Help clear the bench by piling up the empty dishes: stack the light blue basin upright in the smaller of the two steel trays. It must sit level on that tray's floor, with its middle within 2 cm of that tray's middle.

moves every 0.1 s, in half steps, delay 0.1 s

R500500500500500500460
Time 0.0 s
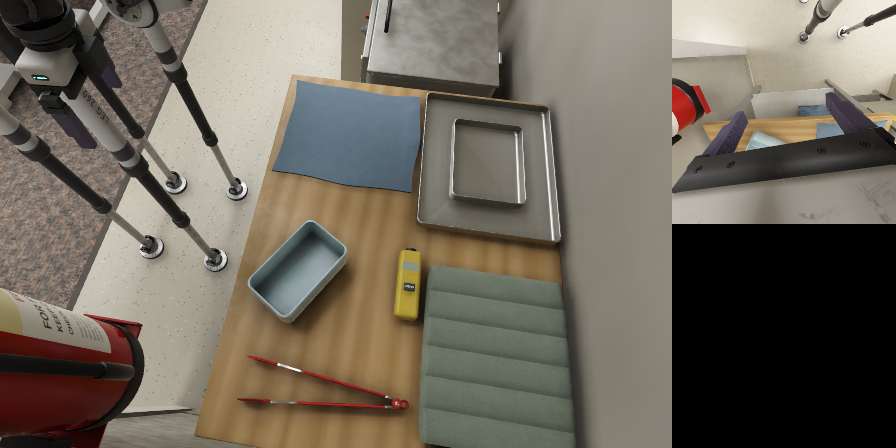C566 R414613344493600494505507600110e493578394

R509504491500492500460
R521510475499480497460
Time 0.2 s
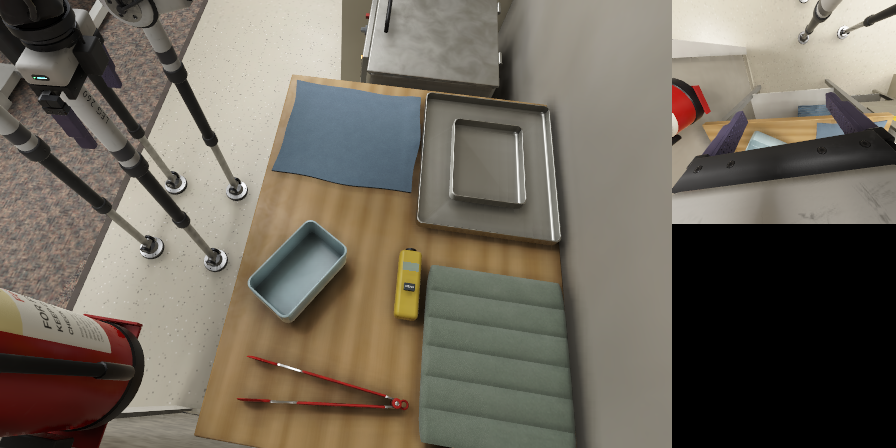C566 R414614344493600494503507600110e493578394

R538518456497462496500
R550524445497448496500
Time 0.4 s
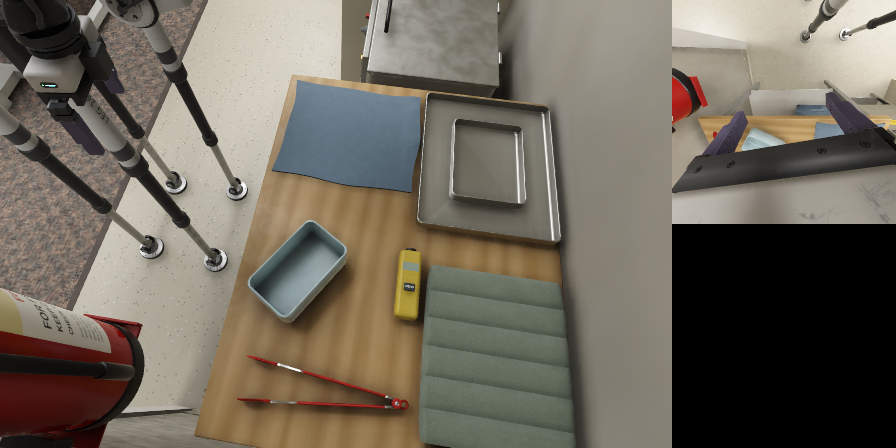C566 R418615339495600493491507599096e493577395

R556528436496438496460e501500503
R557530435494432495463e502508492
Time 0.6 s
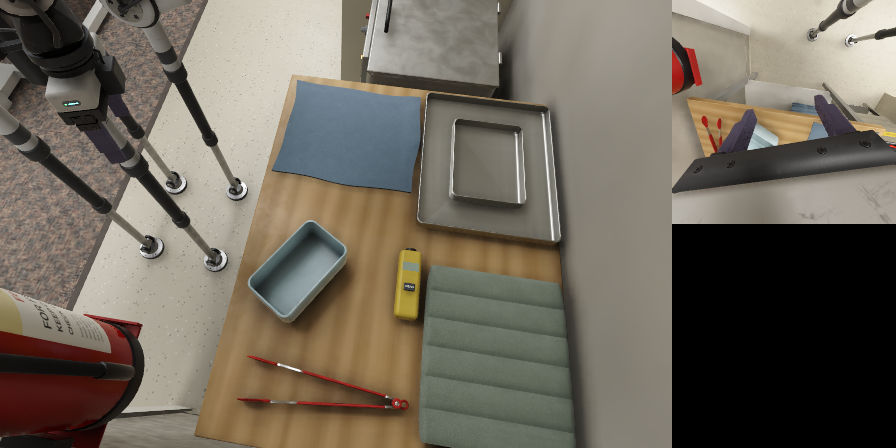C566 R422617335497600491476508597074e493576397

R556530436491430496500e503510490
R555528440490428497500e504518487
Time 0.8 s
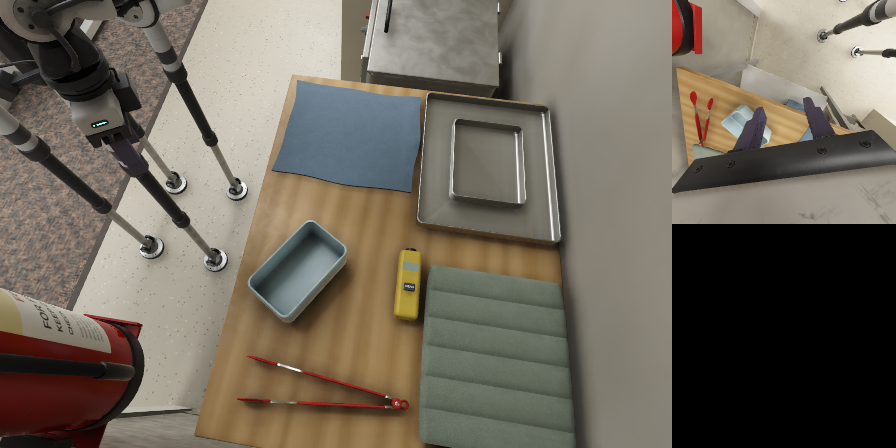C566 R428620328501599489454510588046e493577396

R551528443488428496500e503514486
R548530444487430498500
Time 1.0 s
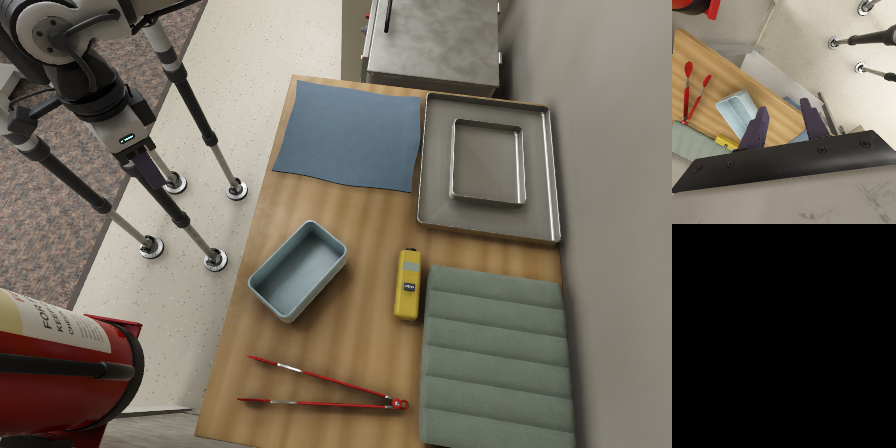C566 R433623322505599487433513573044e493578394

R547530445487430498500e501512485
R547530445485430499500e505526480
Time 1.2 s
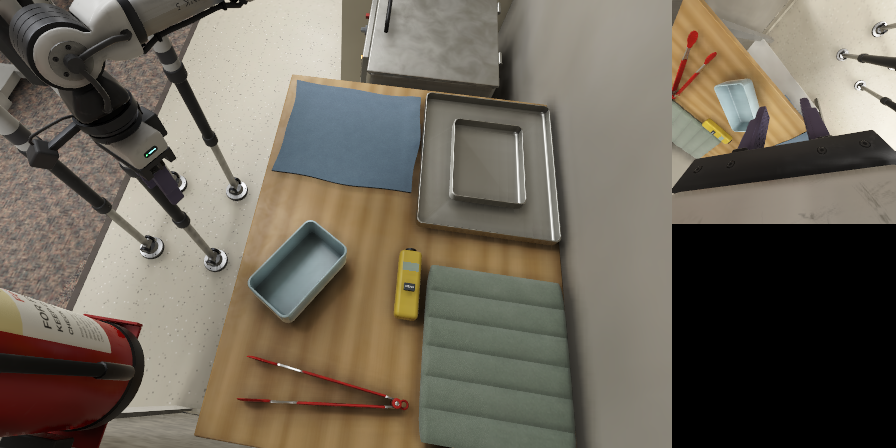C566 R439627315510598484414517549044e493580392

R547534445482430500500e503522481
R548536448481430502500
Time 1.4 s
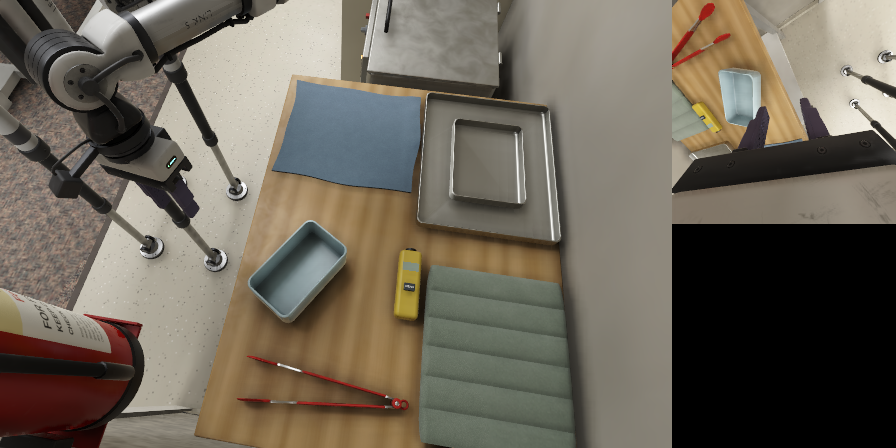C566 R443629311513598482407518531044e493581391

R548536448481432502500
R546538447479432503500
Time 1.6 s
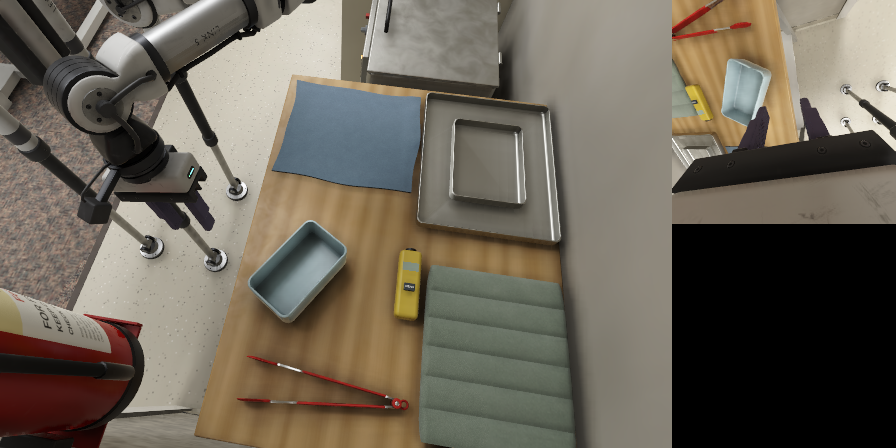C566 R448633305517597480402519506044e493583390

R546542447479432503500
R548546448478432504500
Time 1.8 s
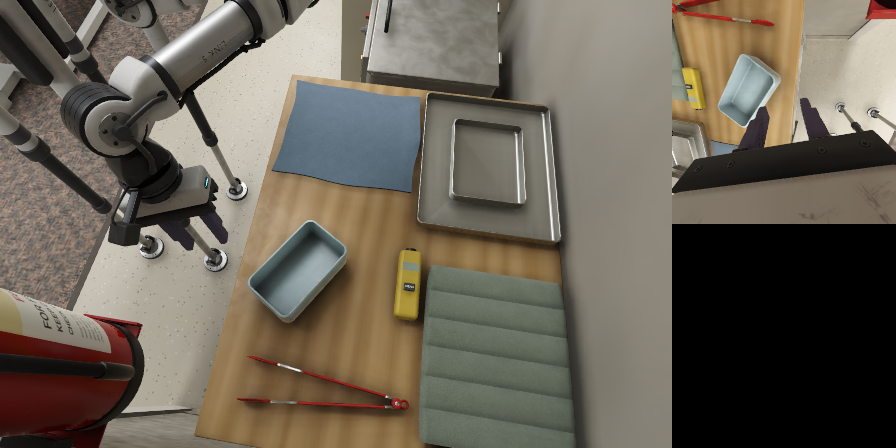C566 R454638299522595478405517475044e493583387

R548552448475434505500
R548560448473436504500
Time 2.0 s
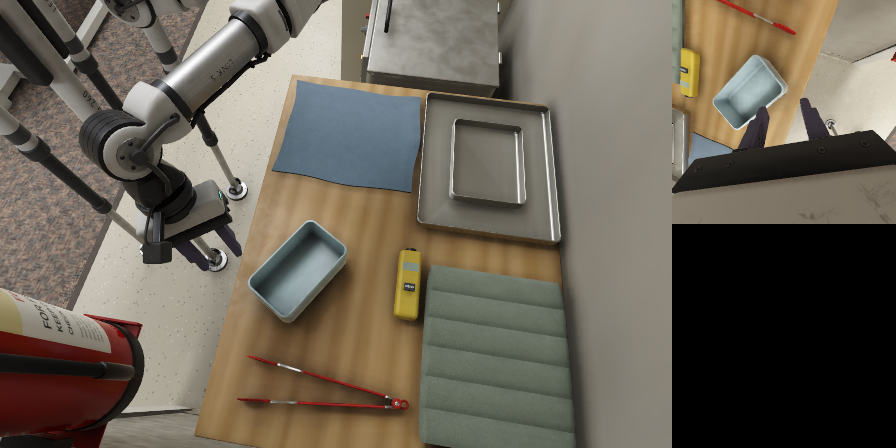C566 R459643293526593476413512453044e493586384

R543562454475442505500
R534558463479454505500
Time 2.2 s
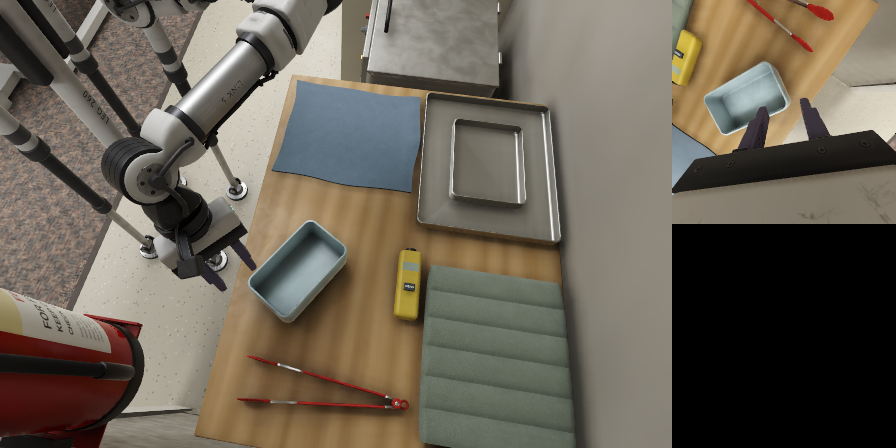C566 R463648289529592474422507438044e493587383

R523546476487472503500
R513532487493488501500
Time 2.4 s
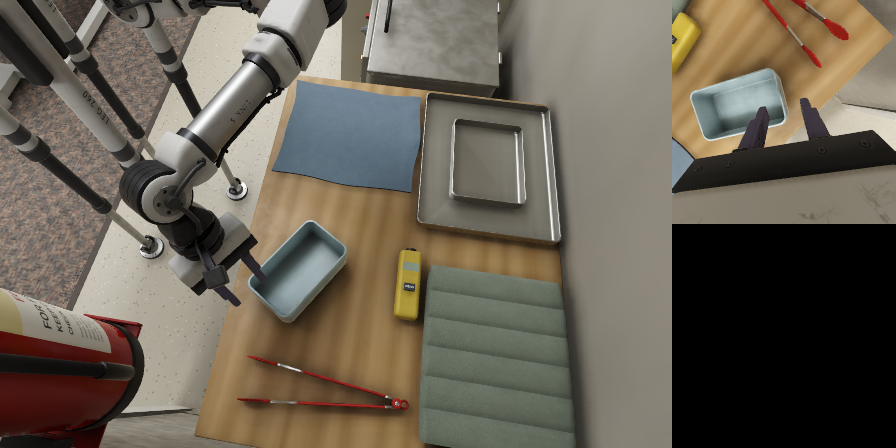C566 R467655285531591473433501426044e493592380

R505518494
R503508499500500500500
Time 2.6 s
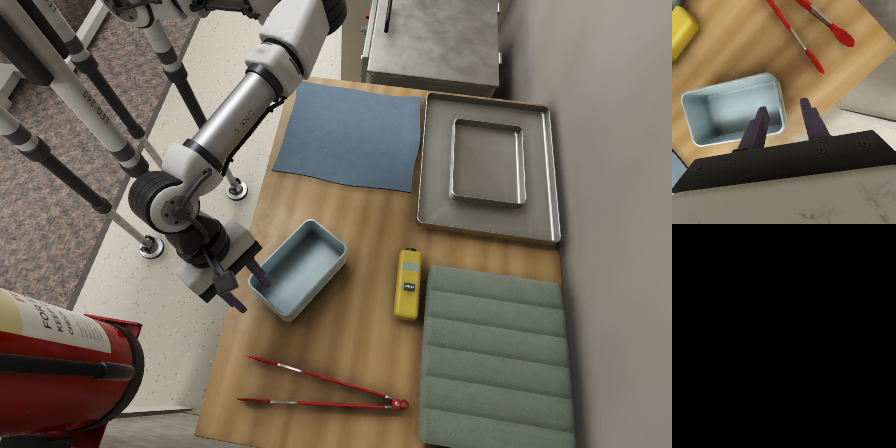C566 R468657285532591472434500425044e493594380

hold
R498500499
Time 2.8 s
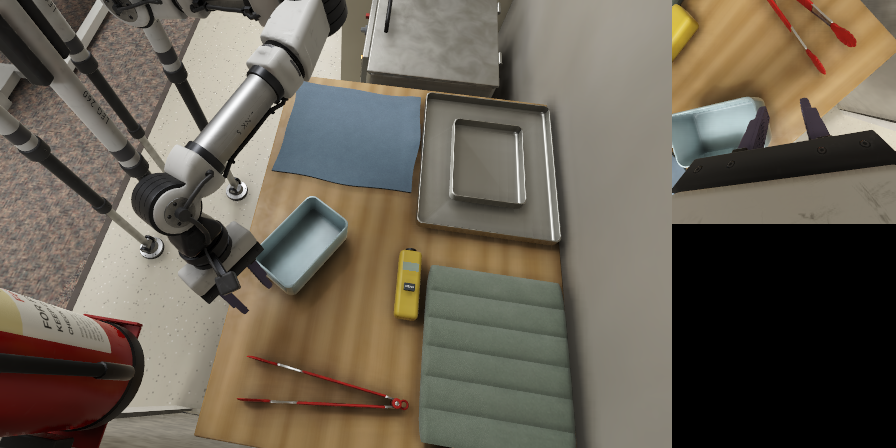C566 R468657285532591472434500425044e493594380

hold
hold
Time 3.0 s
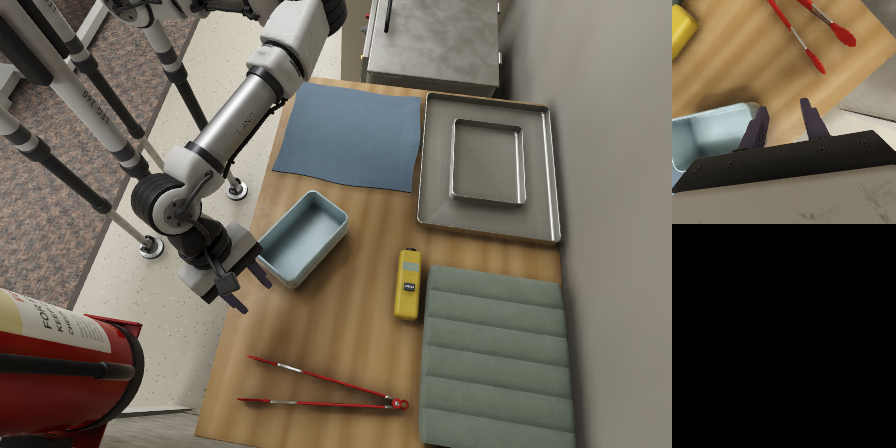C566 R467657285532591472434500425044e493594380

hold
R502496519
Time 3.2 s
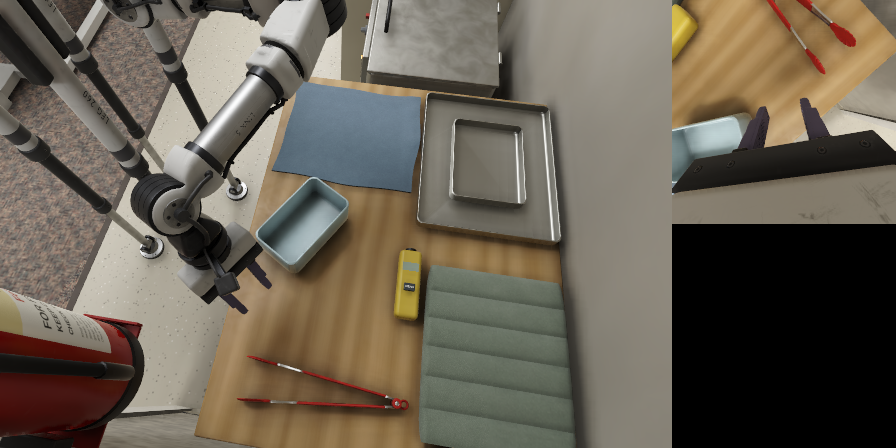C566 R467657285532591472434500425044e493594380

R504492542
R505492565500498500500
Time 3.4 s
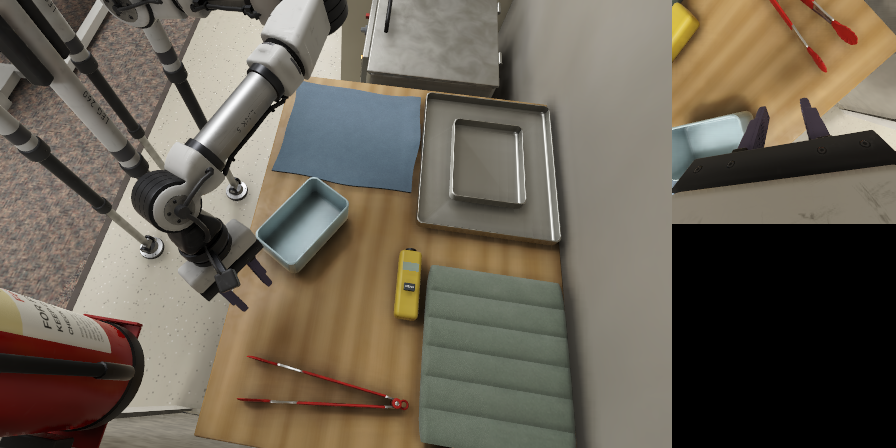C566 R468657287532591472434500425044e494594381

R505494574500496500500
R505496576
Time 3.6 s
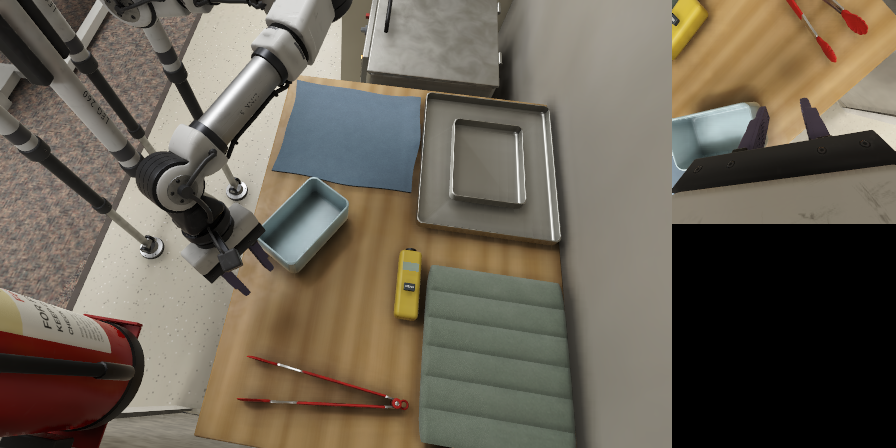C566 R468656294532591472434500425044e495592386

R505500572
R505504558
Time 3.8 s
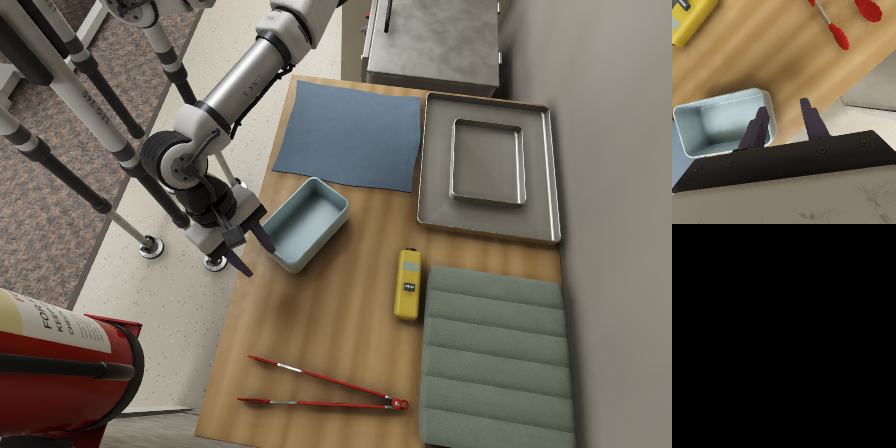C566 R469656303533590472435500424044e498591396

R502504541500498500500
R501502521
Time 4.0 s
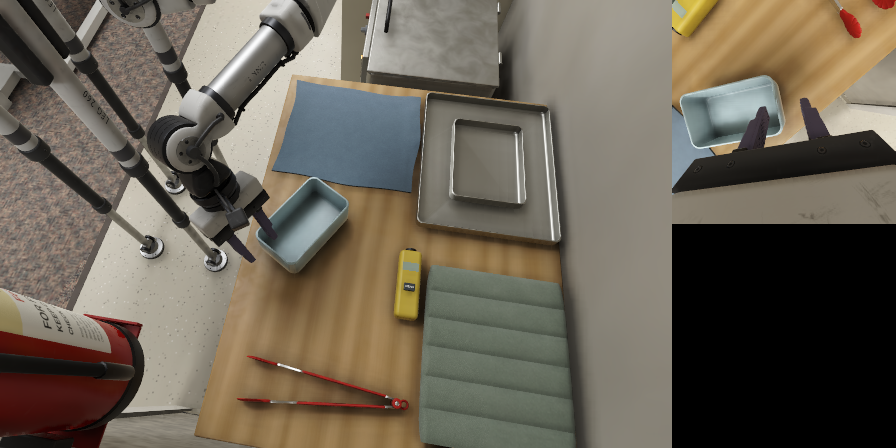C566 R469656308533590472435500424044e499591400

hold
R500500500502500501500
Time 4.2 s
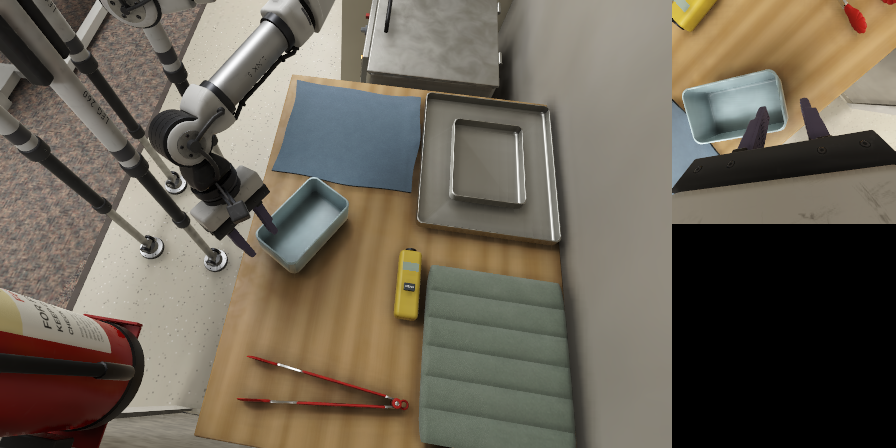C566 R469656309533590472436500423044e499591401

R500500500
hold
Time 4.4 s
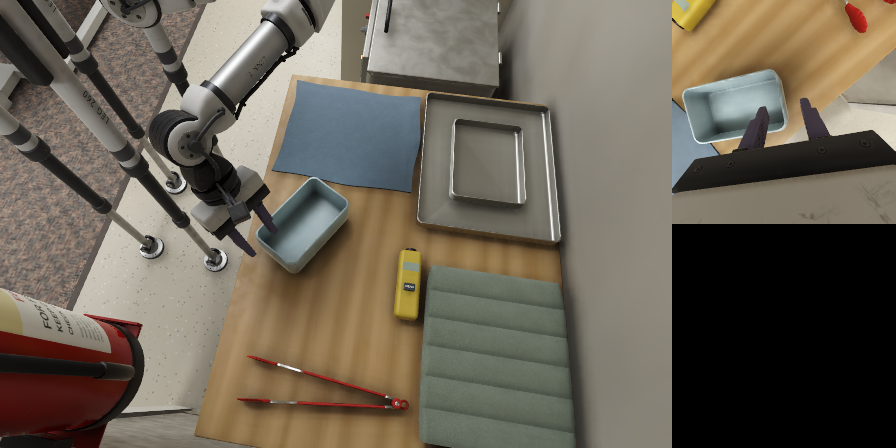C566 R469656309532591473436500423044e499590401

R503502499
R507518495
R513536491
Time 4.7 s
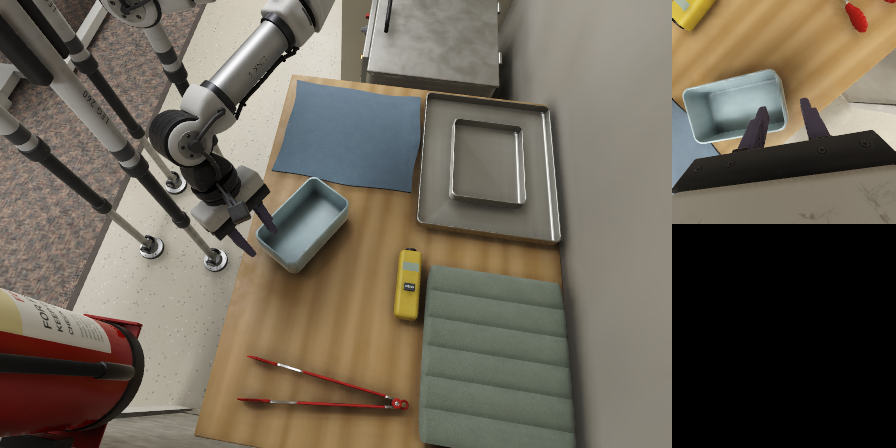C566 R470657309532591473436500423044e499591401

R517548488
R517546488500502500500
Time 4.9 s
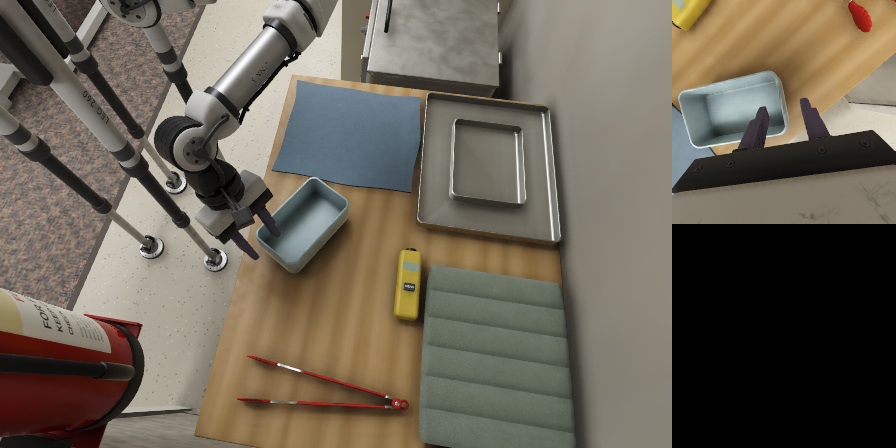C566 R471661308532591473436500423044e499594400

R513536491
R508524493
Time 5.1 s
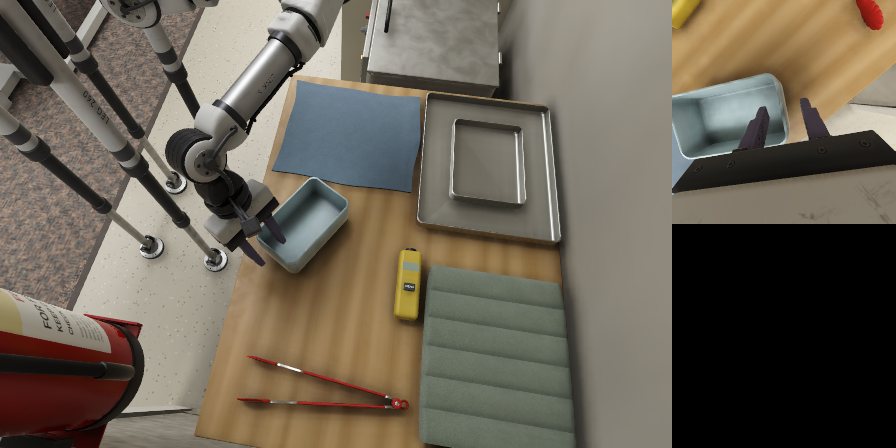C566 R473666306532591473435500424044e500596399

R504512497
R501504498
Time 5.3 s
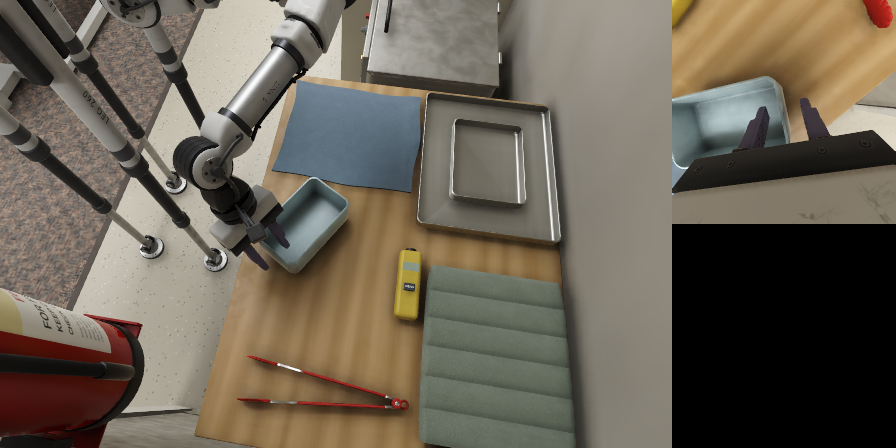C566 R474668306532591473435500424044e500597399

hold
R500500500
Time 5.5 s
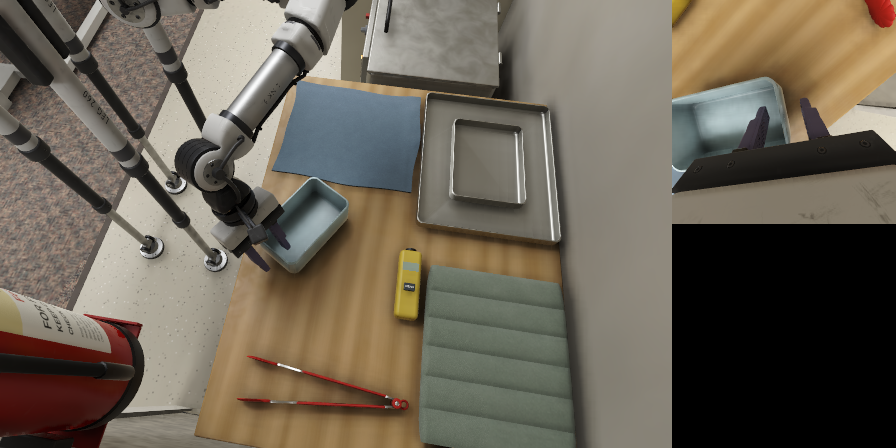C566 R474668306532591473435500424044e500597399

R500500500500500500460
R500500500500500500460
R500500500500500500460
hold
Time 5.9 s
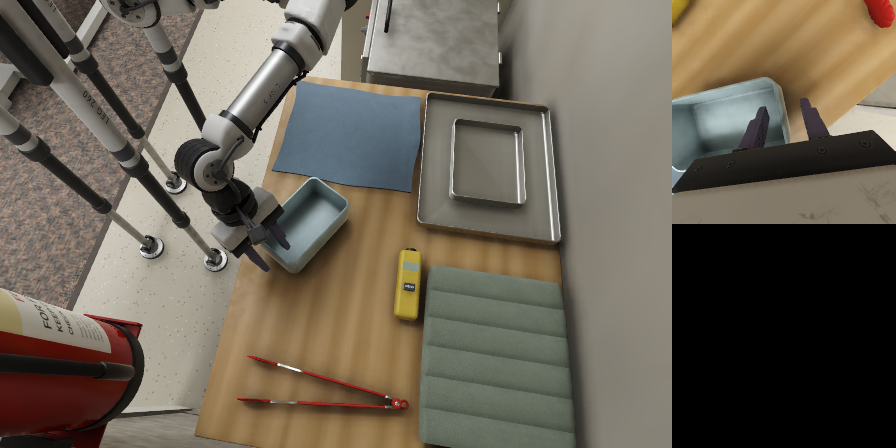C566 R474668306532591473435500424037e500597399

R500500500500500500463
hold
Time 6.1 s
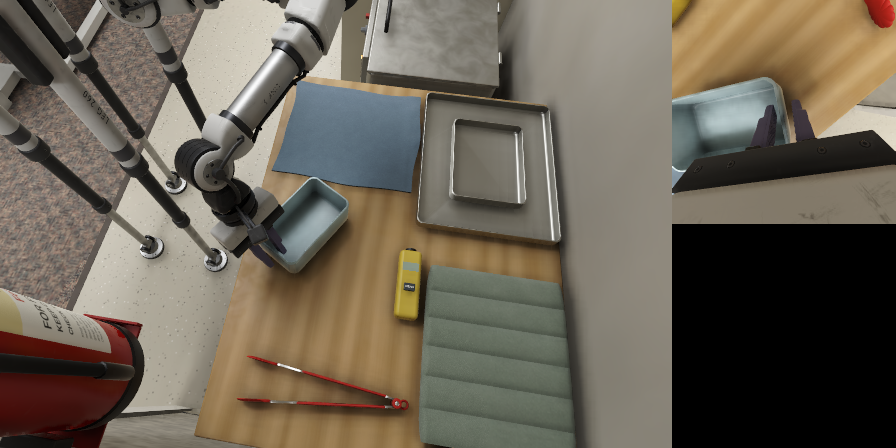C566 R474668306532591473435500424009e500597399

hold
hold
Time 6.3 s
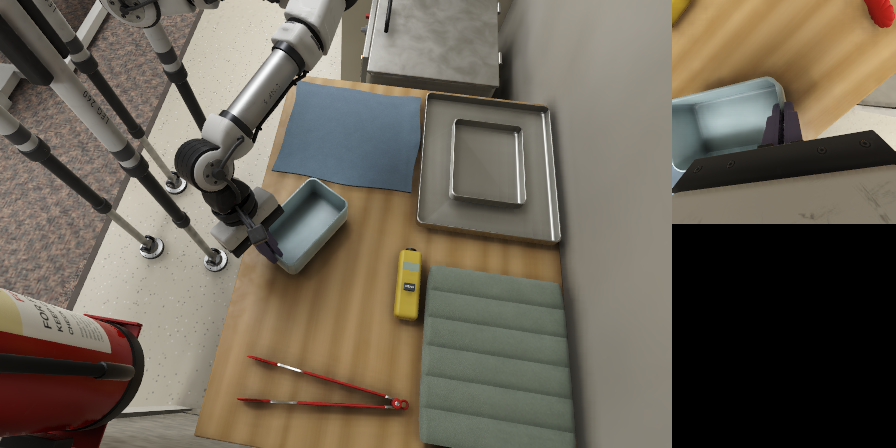C566 R474668306532591473435500424004e500597399

hold
hold
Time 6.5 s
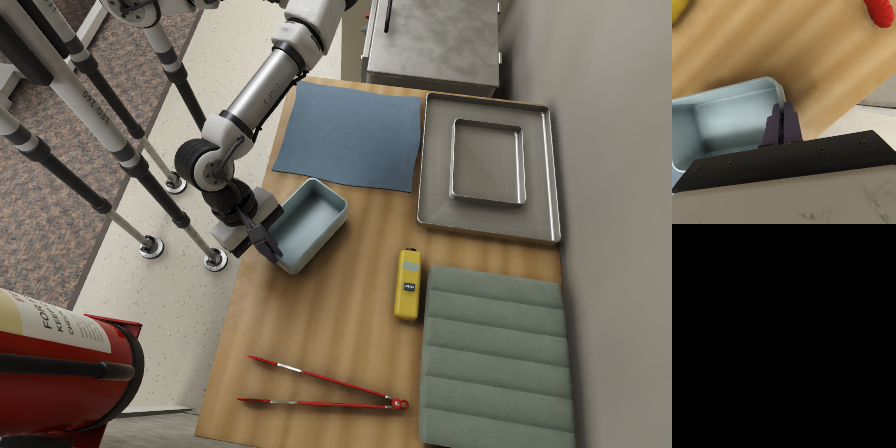C566 R474668306532591473435500424003e500597399

R500498500
R502484501
R507466504
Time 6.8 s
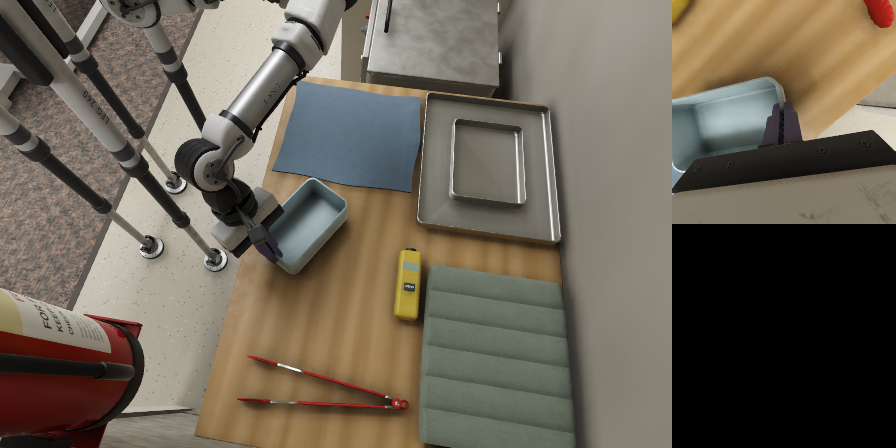C566 R474667306532591473435500424003e500597399

R521446506
R537436512500498500500
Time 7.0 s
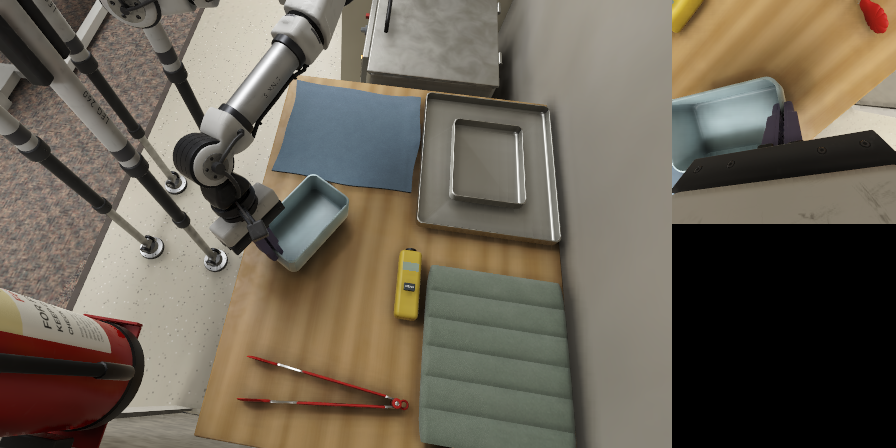C566 R475662306532591473435500424003e500594401

R564436521500494500500
R584444529500490500500
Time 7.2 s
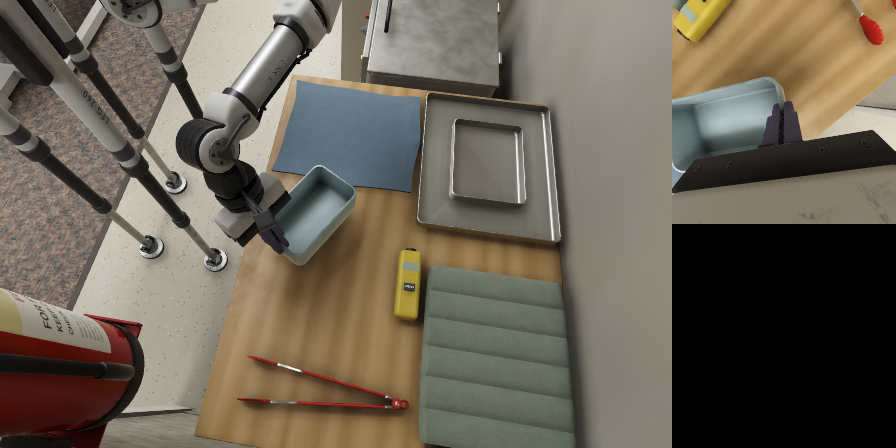C566 R481655308533591473436500423003e500591406

R599456534500486500500
R605468537501482498500
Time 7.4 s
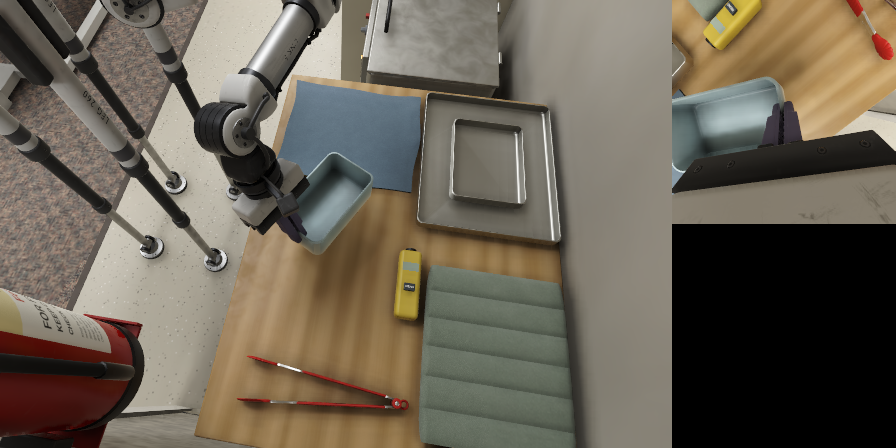C566 R488651311533591474439500421003e500590410

R606480537501480498500
R608488538501480498500
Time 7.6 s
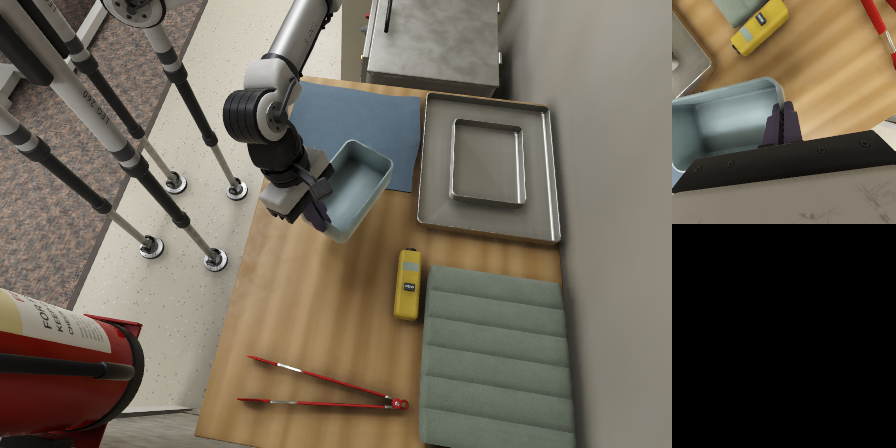C566 R499648314535591476444500417003e500589415

R610494539500480500500
R611498537500480500500
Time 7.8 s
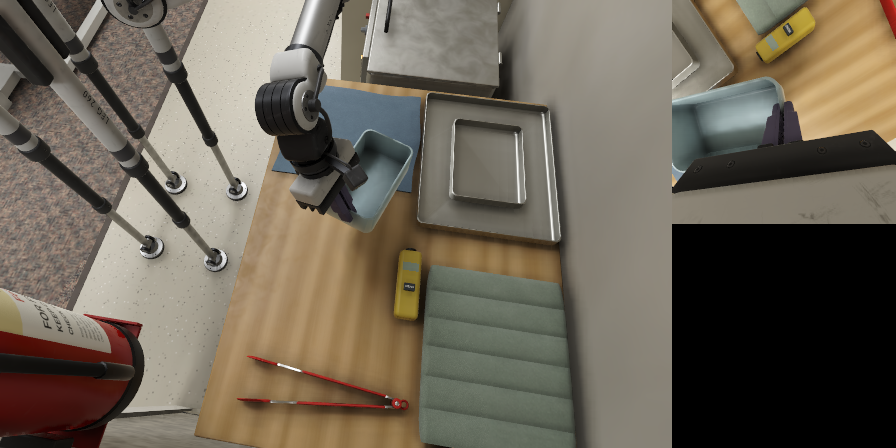C566 R513647319537591479452500413003e499590422

R609502537500480500500
R608504538501480498500
